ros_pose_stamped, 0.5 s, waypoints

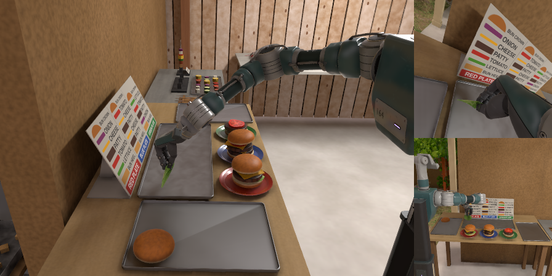R 638 -239 95, 2 -1 -100, 92 -39 2, 0, tips 15 37 125, 22 51 126, 4 50 126, -12 47 122, -28 49 109. Base. Camera 505 677 639, 0 -90 -43, -100 -1 2
pose: {position: {x: 0.6378, y: -0.2392, z: 0.0952}, orientation: {x: 0.834, y: 0.551, z: 0.006, w: 0.008}}
gripper: {position: 0.0000}
thumb: {thumb_x: 0.0146, thumb_y: 0.0368, thumb_z: 0.1253}
index: {index_x: 0.0215, index_y: 0.0506, index_z: 0.1258}
middle: {middle_x: 0.0040, middle_y: 0.0501, middle_z: 0.1261}
ring: {ring_x: -0.0124, ring_y: 0.0467, ring_z: 0.1219}
little: {little_x: -0.0280, little_y: 0.0495, little_z: 0.1093}
base: {forward: 0.0000, left: 0.0000, turn_left: 0.000}

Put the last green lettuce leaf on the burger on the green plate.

pose: {position: {x: 0.6013, y: -0.3141, z: 0.1044}, orientation: {x: 0.834, y: 0.551, z: 0.004, w: 0.006}}
thumb: {thumb_x: 0.0156, thumb_y: 0.0493, thumb_z: 0.1213}
index: {index_x: 0.0206, index_y: 0.0431, index_z: 0.1228}
middle: {middle_x: 0.0040, middle_y: 0.0460, middle_z: 0.1241}
ring: {ring_x: -0.0124, ring_y: 0.0466, ring_z: 0.1219}
little: {little_x: -0.0279, little_y: 0.0494, little_z: 0.1093}
base: {forward: 0.0000, left: -0.0002, turn_left: 0.000}
